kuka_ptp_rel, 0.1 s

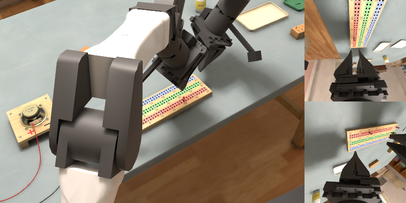R joints 8 50 62 53 62 9, 525 -144 65, 14 50 -85, -9 87 49, 0. L joints 38 46 62 44 75 -31, 474 -54 93, 21 -48 -85, 95 30 6, 20. Camera -20 182 665, 62 -21 -75, -39 -92 -6

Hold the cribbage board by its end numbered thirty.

; hold
